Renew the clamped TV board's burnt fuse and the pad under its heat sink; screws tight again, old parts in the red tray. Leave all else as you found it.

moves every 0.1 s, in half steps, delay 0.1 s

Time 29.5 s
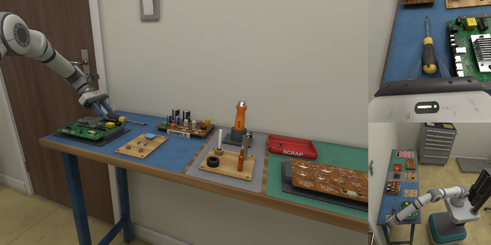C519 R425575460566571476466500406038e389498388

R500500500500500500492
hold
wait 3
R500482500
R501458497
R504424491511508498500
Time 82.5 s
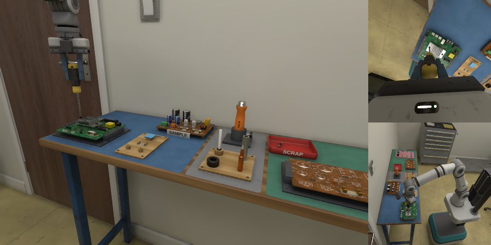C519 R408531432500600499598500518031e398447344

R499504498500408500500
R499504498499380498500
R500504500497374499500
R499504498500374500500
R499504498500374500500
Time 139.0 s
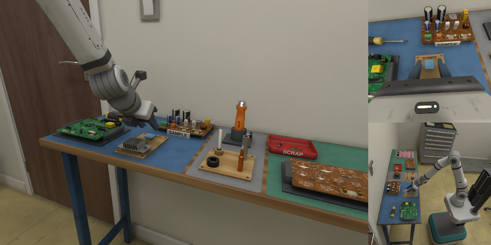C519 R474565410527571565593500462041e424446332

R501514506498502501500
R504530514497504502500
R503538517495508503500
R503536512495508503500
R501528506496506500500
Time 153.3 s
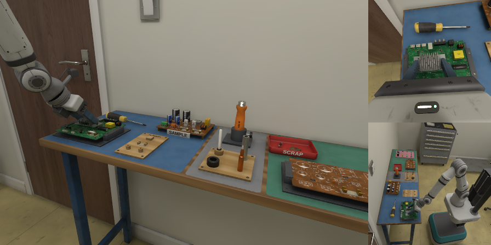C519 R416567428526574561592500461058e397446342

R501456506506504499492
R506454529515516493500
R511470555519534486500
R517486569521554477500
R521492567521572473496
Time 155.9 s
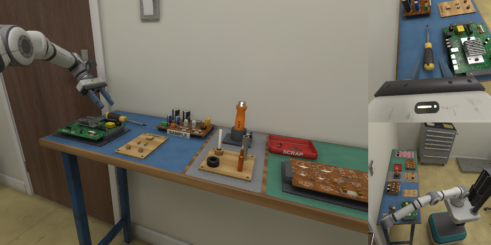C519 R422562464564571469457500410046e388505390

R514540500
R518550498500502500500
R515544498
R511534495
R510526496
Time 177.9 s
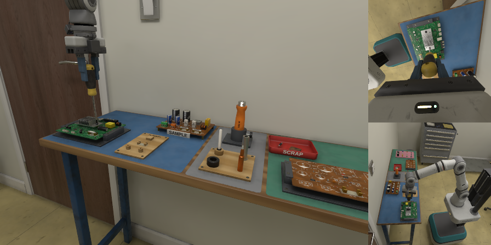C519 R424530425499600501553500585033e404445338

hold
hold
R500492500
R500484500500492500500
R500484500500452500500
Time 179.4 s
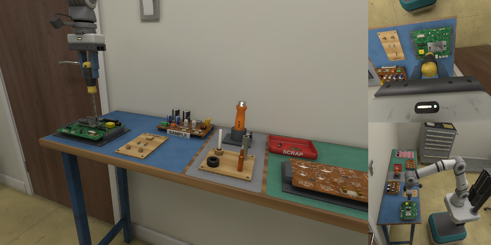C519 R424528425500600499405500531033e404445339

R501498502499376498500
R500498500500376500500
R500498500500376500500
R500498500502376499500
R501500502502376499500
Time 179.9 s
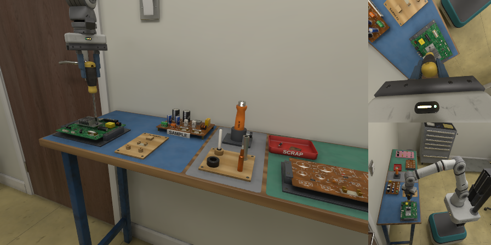C519 R425528425501600499429500429033e404445339

R500500500500376500500
R500500500499376498500
R498500501499376498500
R497500499500376500500
R499502498500376500500
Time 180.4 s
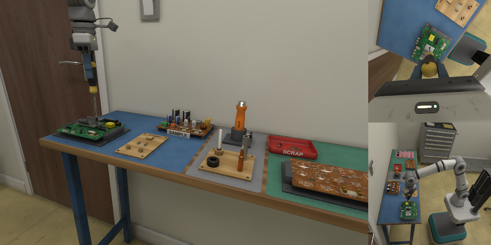C519 R425528425501600500530500405033e403444338

R500504500500384500500
R500510500500426500500
R500514500500478500500
R500512500500544500500
R500504500500592500500
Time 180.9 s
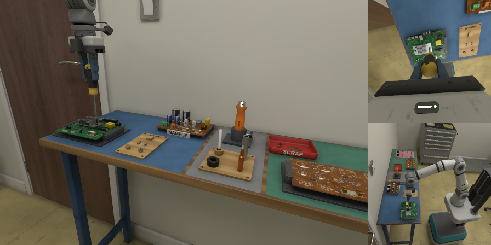C519 R424530425501600501587500451033e404444338

R500504500500618500500
R502504499501624502500
R502504499501626502500
R500504500501626502500
R500504500500626500500
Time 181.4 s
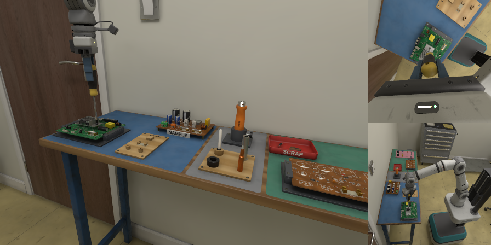C519 R425530425501600501511500401033e404445339

R500504500500626500500
R500504500501626502500
R500504500501626502500
R500504500500626500500
R500504500500626500500
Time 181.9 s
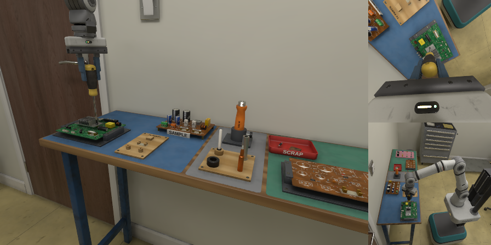C519 R425530425501600499417500444033e404445339

R500504500501626502500
R500504500501626502500
R498504501500626500500
R498504501500626500500
R498504501500626500500
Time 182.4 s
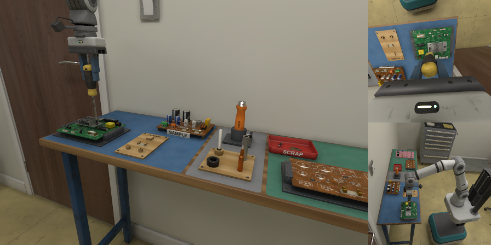C519 R424530425499600499413500548033e404445339

R500504500501626502500
R500504500500626500500
R500504500500626500500
R498504501500626500500
R500504500500618500500
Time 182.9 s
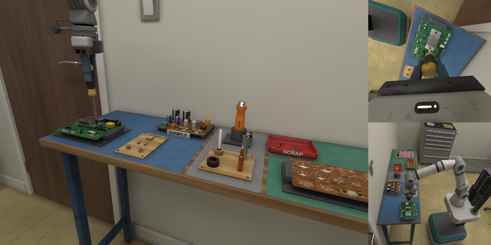C519 R424530425499600500503500600033e404445339

R500504500500578500500
hold
hold
R500504500500502500500
hold
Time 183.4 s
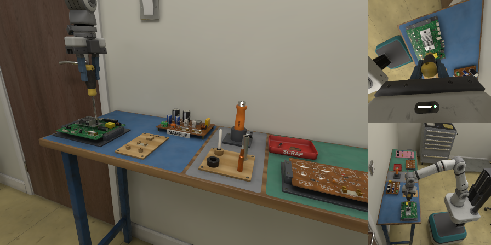C519 R424530425499600501556500583033e404445338

hold
R500492500
R500484500500492500500
R500484500500452500500
R500492500500408500500
R500498500500382500500
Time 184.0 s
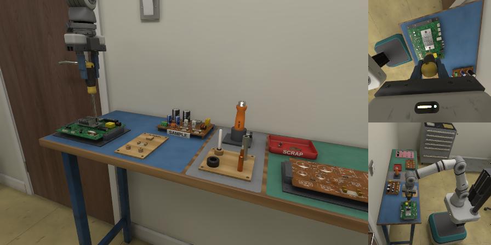C519 R424528425499600501545500589033e404444338

R502500499500376500500
R501500497499376498500
R502500499499376498500
R500498500500376500500
R502498499500376500500
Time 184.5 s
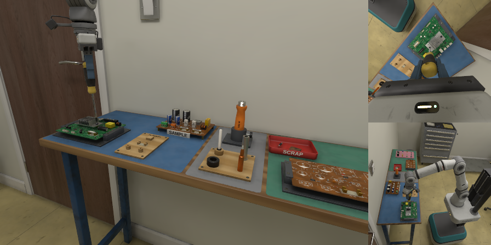C519 R424528425499600499443500582033e404445339

R502498499500376500500
R500500500500376500500
R500500500500376500500
R500500500502376499500
R500498500502376499500
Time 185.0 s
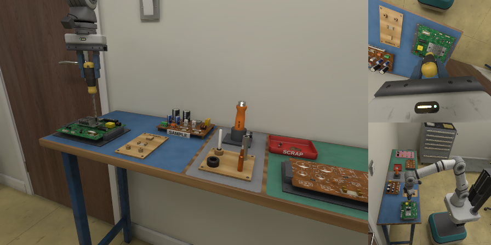C519 R425528425500600499401500487033e404445339

R501498502499376498500
R501500502499376498500
R498500501500376500500
R500498500500378500500
R500498500500378500500
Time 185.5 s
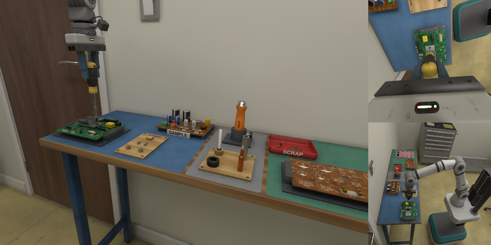C519 R425528425501600500466500406033e403445339

R500500500500376500500
R500500500500376500500
R499502498502376499500
R498506501502384499500
R498510501500424500500
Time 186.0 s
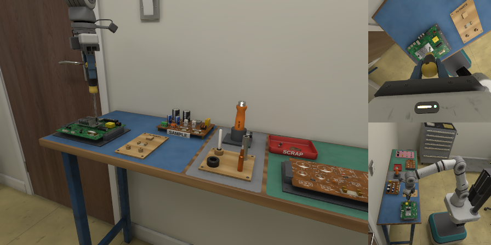C519 R425529425501600501568500426033e403444338

R500514500500478500500
R500512500500544500500
R500504500500592500500
R500504500500618500500
R502504499501624502500
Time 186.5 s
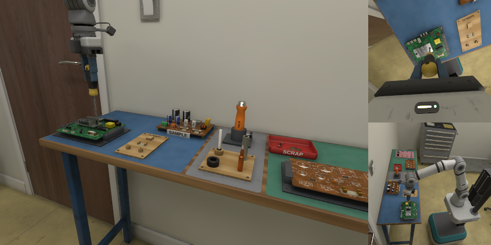C519 R424531425501600501569500428033e403445339

R502504499501626502500
R500504500501626502500
R500504500500626500500
R500504500500626500500
R500504500501626502500
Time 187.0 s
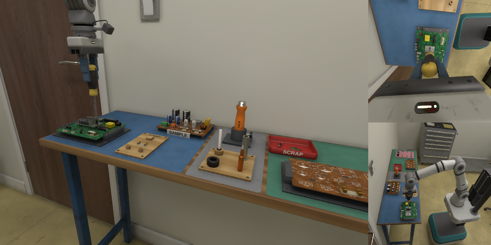C519 R425531425502600500468500405033e403445339

R500504500501626502500
R499504498501626502500
R500504500501626502500
R498504501501626502500
R498504501500626500500
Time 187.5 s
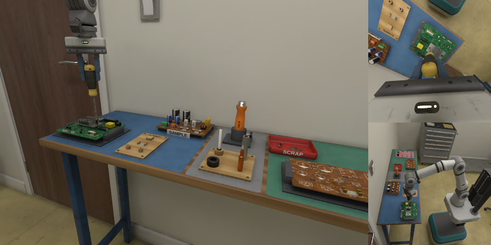C519 R425531425500600499401500485033e404445339

R498504501500626500500
R500504500501626502500
R500504500501626502500
R498504501500626500500
R498504501500626500500
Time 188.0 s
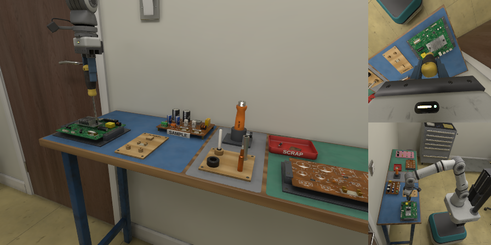C519 R424531425499600499441500581033e404445339

R500504500500626500500
R500504500501626502500
R501504502500618500500
R500504500500578500500
R500504500
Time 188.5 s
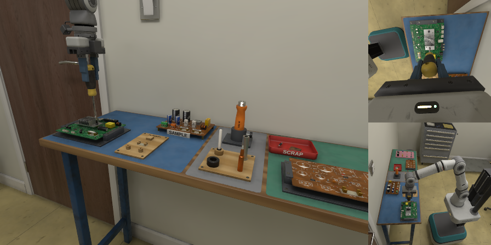C519 R424531425499600500543500590033e404445339

R500504500500508500500
hold
hold
R500492500
R500484500500492500500
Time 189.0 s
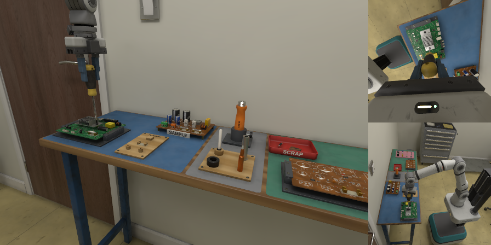C519 R424531425499600501556500583033e404445339

R500484500500452500500
R501492497500408500500
R502498499500382500500
R502500499500376500500
R500500500500376500500
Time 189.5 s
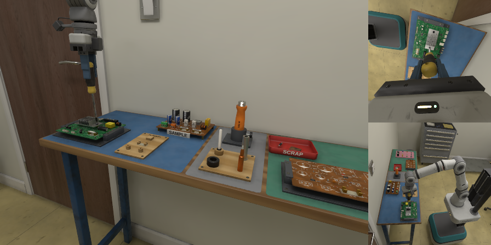C519 R424528425499600500494500600033e404444338

R500500500499376498500
R502498499499376498500
R502498499500376500500
R500498500500376500500
R500500500500376500500
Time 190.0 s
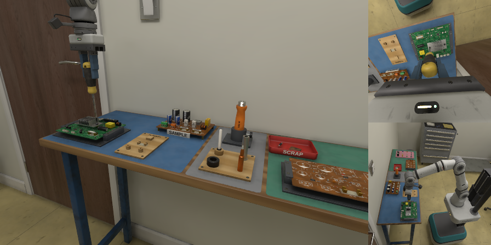C519 R425528425499600499409500541033e404445339

R500500500500376500500
R502498499500376500500
R500498500500376500500
R500498500502376499500
R500500500502378499500
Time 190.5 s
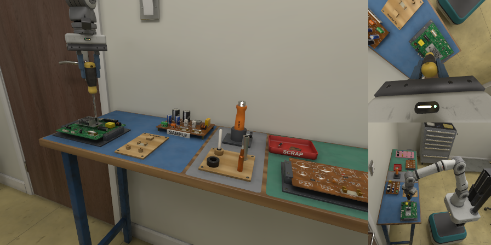C519 R425528425501600499422500437033e404445339

R500500500500378500500
R500500500499376498500
R499500503499376498500
R498498501500376500500
R500498500500376500500
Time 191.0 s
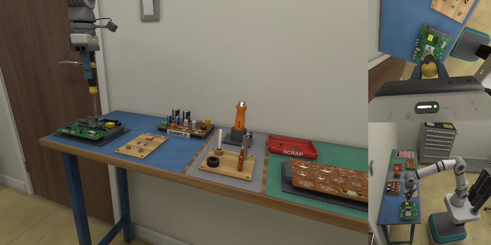C519 R425528425501600500519500402033e403444338

R500502500500376500500
R499506498500384500500
R498512501500424500500
R500514500500478500500
R500510500500544500500
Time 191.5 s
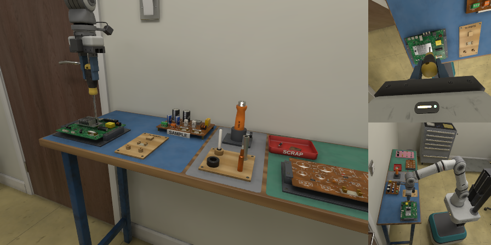C519 R424530425501600501588500452033e403444338

R500504500500592500500
R502504499500618500500
R502504499501624502500
R501504497501626502500
R500504500500626500500
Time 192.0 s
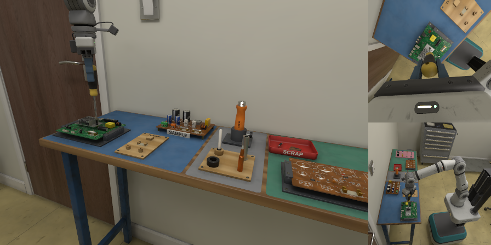C519 R425531425501600501522500403033e404445339

R500504500500626500500
R500504500501626502500
R500504500501626502500
R500504500501626502500
R498504501501626502500
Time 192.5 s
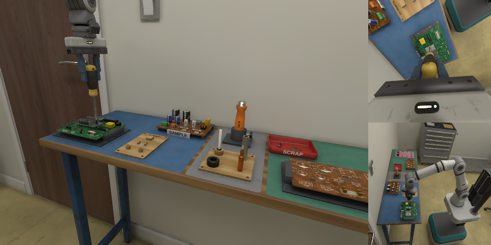C519 R425531425501600499423500436033e404445339

R500504500501626502500
R498504501501626502500
R498504501501626502500
R498504501500626500500
R498504501500626500500
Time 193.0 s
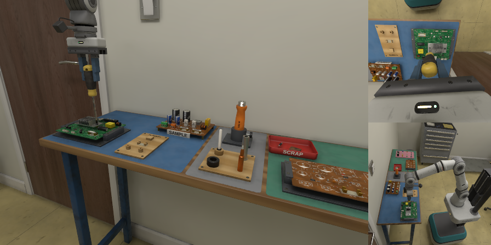C519 R424531425500600499408500539033e404445339

R498504501501626502500
R500504500503626501500
R500504500501626502500
R499504503500626500500
R499504503500626500500
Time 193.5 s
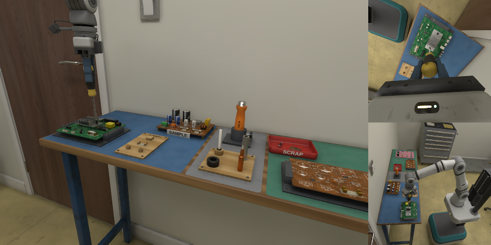C519 R424531425499600500492500600033e404445339

R500504500500618500500
R500504500500578500500
hold
R500504500500506500500
hold
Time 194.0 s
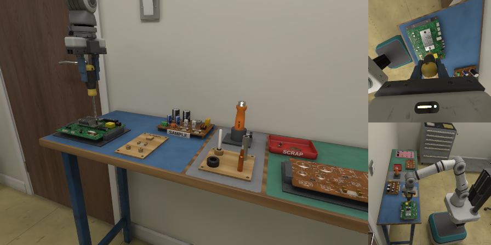C519 R424531425499600500555500583033e404445339

hold
R500492500500502500500
R500484500500494500500
R500484500500452500500
R500492500500406500500
